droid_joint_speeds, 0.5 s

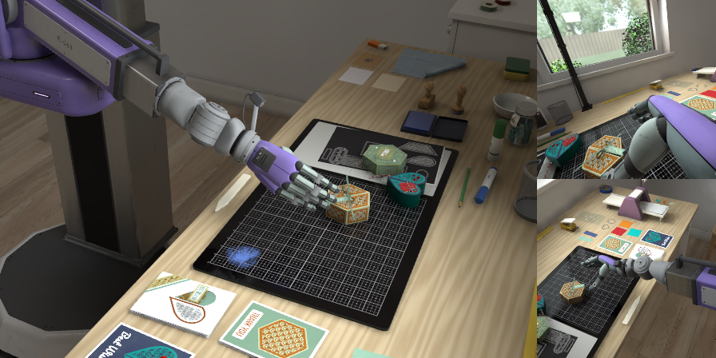R joints -78 75 67 60 -15 -5, 114 728 94, -54 61 -58, 66 73 15, 93, tips 15 -10 122, 21 103 119, 4 105 123, -13 105 119, -28 102 98. Torso joints 572. Camera 1092 1069 777, -76 -34 -55, -43 90 2

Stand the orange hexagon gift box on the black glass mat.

[0.04, 0.03, 0.018, -0.10, -0.16, 0.01, 0.00, 0.000, 0.000, 0.000, 0.000, 0.000, 0.000, 0.000, 0.000, 0.000, 0.000, 0.000, 0.000, 0.000, 0.000, 0.000, 0.000]
